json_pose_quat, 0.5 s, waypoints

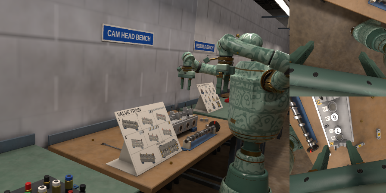R 386 -278 312, 1 0 -100, 71 -70 1, 42. L 423 363 389, 0 0 -100, -64 -77 0, 110. Base. Camera 974 1481 534, -17 -97 -16, -99 16 6
{"right": {"position": [0.386, -0.278, 0.312], "rotation": [0.002, 0.923, 0.385, 0.003], "gripper": 0.042}, "left": {"position": [0.423, 0.363, 0.389], "rotation": [0.000, 0.940, -0.342, 0.001], "gripper": 0.110}, "base": [0.000, 0.000, 0.000]}

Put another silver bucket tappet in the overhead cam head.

{"right": {"position": [0.387, -0.277, 0.312], "rotation": [0.002, 0.923, 0.385, 0.002]}, "left": {"position": [0.424, 0.364, 0.388], "rotation": [0.001, 0.940, -0.342, 0.000]}, "base": [0.030, 0.031, 0.000]}
